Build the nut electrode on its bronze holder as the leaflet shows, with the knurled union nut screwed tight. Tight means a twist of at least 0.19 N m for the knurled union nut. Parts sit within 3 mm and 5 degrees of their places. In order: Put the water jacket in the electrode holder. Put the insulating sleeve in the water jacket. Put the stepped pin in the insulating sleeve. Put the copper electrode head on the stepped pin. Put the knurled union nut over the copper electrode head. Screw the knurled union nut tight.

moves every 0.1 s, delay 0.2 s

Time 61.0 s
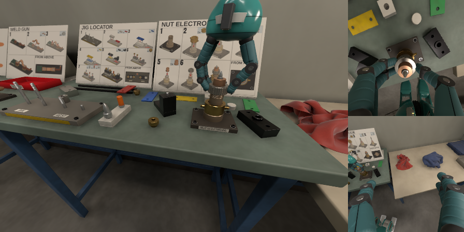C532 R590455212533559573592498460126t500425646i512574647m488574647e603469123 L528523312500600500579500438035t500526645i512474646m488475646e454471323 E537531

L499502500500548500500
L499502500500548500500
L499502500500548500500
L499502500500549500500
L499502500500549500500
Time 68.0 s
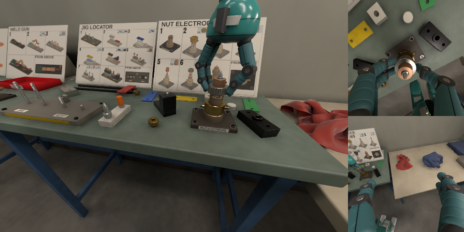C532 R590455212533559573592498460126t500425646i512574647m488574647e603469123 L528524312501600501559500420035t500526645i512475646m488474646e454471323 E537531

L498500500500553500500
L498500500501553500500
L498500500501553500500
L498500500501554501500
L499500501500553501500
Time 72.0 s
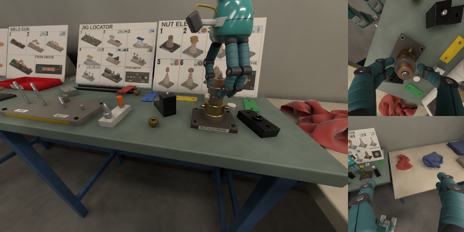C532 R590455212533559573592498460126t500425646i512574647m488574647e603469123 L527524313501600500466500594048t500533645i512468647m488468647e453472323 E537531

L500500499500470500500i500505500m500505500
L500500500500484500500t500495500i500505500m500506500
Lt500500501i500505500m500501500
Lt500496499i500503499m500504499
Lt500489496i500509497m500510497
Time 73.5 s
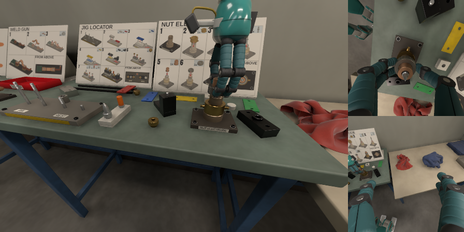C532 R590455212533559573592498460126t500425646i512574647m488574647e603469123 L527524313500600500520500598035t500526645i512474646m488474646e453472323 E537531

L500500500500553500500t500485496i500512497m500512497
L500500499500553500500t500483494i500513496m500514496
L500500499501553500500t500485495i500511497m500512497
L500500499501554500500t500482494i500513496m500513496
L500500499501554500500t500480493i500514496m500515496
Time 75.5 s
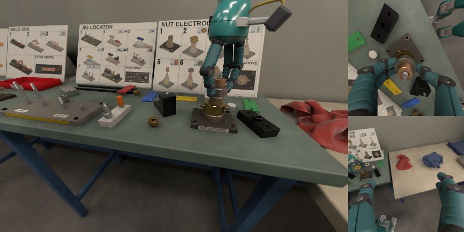C532 R590455212533559573592498460126t500425646i512574647m488574647e603469123 L527525312501600500417500444035t500526645i512474646m488474646e453471323 E537531

L499500501500530500500t500486496i500511497m500512497
L499500501500517500500t500495499i500504499m500504499
L499500500500505500500t500501500i500499500m500499500
L499500500500490500500t500502500i500498500m500498500
L500500500500477500500t500504500i500497500m500497500
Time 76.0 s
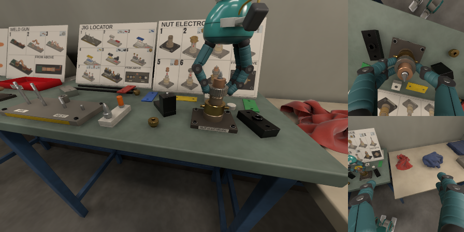C532 R590455212533559573592498460126t500425646i512574647m488574647e603469123 L527525312501600500400501498037t500527645i512473647m488473647e453471323 E537531

L500500500500463500500t500504500i500497500m500497500e501496500
L500500500499452500500
L501499499499448500500
L501500499499447500500i500499500
L501500499500447500500t500501500i500499500
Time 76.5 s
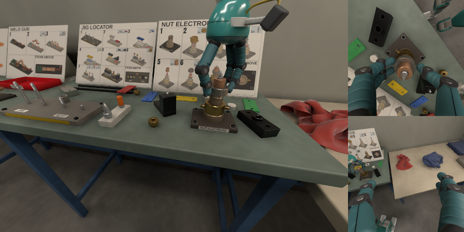C532 R590455212533559573592498460126t500425646i512574647m488574647e603469123 L527525312501600500420500440045t500531645i512469647m488469647e453470323 E537531

L501500500500447500500
L501500500500447499500
L501500500500447499500
L500500500499447500500t500501501
L500500500499446500500
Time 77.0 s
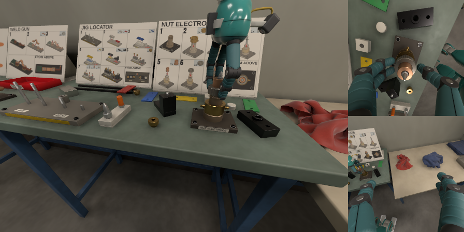C532 R590455212533559573592498460126t500425646i512574647m488574647e603469123 L527525312501600500507500400047t500532645i512469647m488468647e453471323 E537531

L501500500499446500500
L501500501500447500500
L500500501500447500500
L500500501500447499500
L500500500499447499500
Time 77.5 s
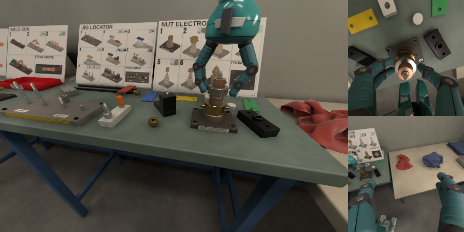C532 R590455212533559573592498460126t500425646i512574647m488574647e603469123 L528525312500600500588500453048t500533646i512468647m488468647e454472323 E537531

L500500500499446500500e500497500
L500500501499447500500
L500500501500447500500
L499500501500447500500
L499500500499447500500
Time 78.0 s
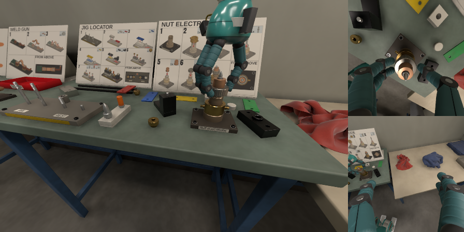C532 R590455212533559573592498460126t500425646i512574647m488574647e603469123 L528525312501600500587499549048t500533646i512468647m488468647e454471323 E537531

L499500500499447500500
L500500500499447500500
L500500500500447500500
L499500500500447500500
L499500500499447500500
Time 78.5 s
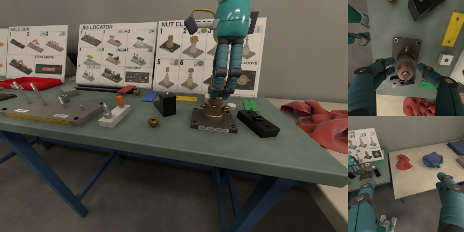C532 R590455212533559573592498460126t500425646i512574647m488574647e603469123 L527525313500600500505500600048t500533646i512468647m488468647e453472323 E537531

L499500500499449500500t500495500i500504500m500505500
L500500500500458500500t500494500i500505500
L500500500500470500500i500505500m500505500
L500500500500484500500t500494500i500505500m500502500
Lt500498500i500501500
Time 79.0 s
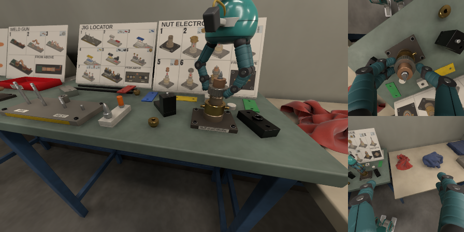C532 R590455212533559573592498460126t500425646i512574647m488574647e603469123 L527525312500600500423500564040t500528646i512472647m488472647e453472323 E537531

L500500500500499500500t500491497i500506498m500507498
Lt500485495i500511497m500513497
Lt500480492i500516495m500517495
L500500500500502500500i500515496
L500500500500511500500t500480493i500516496m500517495
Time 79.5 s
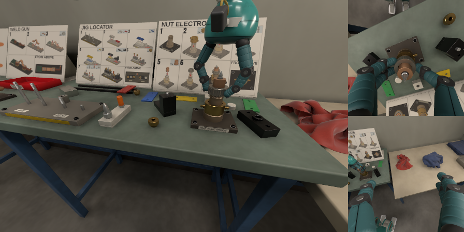C532 R590455212533559573592498460126t500425646i512574647m488574647e603469123 L527525312500600500420500560036t500526645i512473646m488473647e453472323 E537531

L500499500500523500500
L500499500500535500500
L500500500500544500500
L500500500500548500500
L500500500500549500500
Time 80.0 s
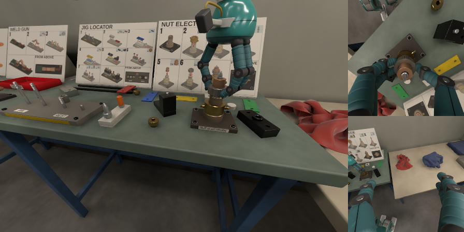C532 R590455212533559573592498460126t500425646i512574647m488574647e603469123 L527525313500600500450500587035t500526645i512474646m488473646e453472323 E537531

L501500500500550500500
L500500499501550500500
L500499499501550500500
L500500499500550500500
L500500499500549500500
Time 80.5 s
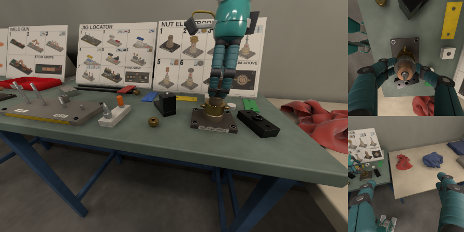C532 R590455212533559573592498460126t500425646i512574647m488574647e603469123 L528525313500600499548501588035t500526645i512474646m488473646e454472323 E537531

L500500499501549500500
L500500499501550500500
L500500499500550500500
L499500499500549500500
L499500499500549500500
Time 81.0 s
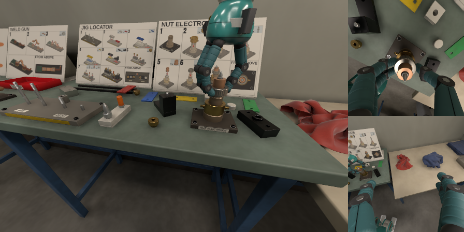C532 R590455212533559573592498460126t500425646i512574647m488574647e603469123 L528525312500600499599500513035t500526645i512474646m488474646e454472323 E537531

L499500499501550500500
L499500499501549500500
L499500499500549500500
L499500499500550500500
L498500499500549500500
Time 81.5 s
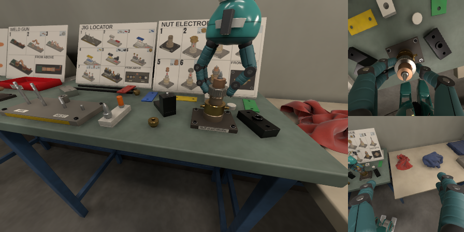C532 R590455212533559573592498460126t500425646i512574647m488574647e603469123 L528525312500600500576500435035t500526645i512474646m488474646e454472323 E537531

L498500500500549500500
L498500500500549500500
L498500500500548500500
L499500500500540500500
L499500500500529500500
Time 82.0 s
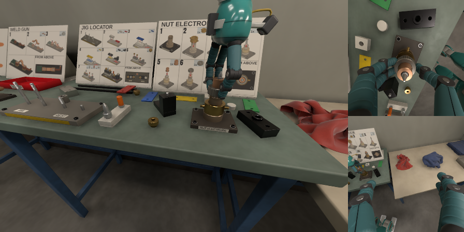C532 R590455212533559573592498460126t500425646i512574647m488574647e603469123 L528525312500600500494500400035t500526645i512474646m488474646e454472323 E537531

L499500500500516500500
hold
hold
L499499500500508501500
L499499500501516501500
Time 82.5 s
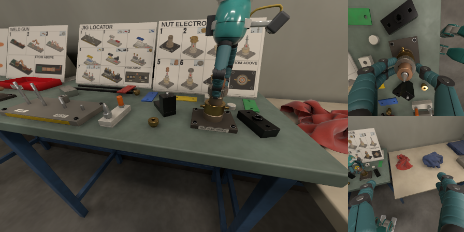C532 R590455212533559573592498460126t500425646i512574647m488574647e603469123 L527525312500600500458500409035t500526645i512474646m488473646e453472323 E537531

L499500500501518500500
L499500500500518500500
L499499500500518500500
L499499500500519500500
L499500500500519500500
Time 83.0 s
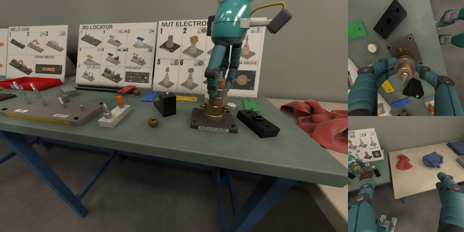C532 R590455212533559573592498460126t500425646i512574647m488574647e603469123 L527525312500600500434500425035t500526645i512474647m488473646e453472323 E537531

L499500500500518500500
L499499500500519500500
L499499500500519500500
L499499500501519500500
L499499500501518500500
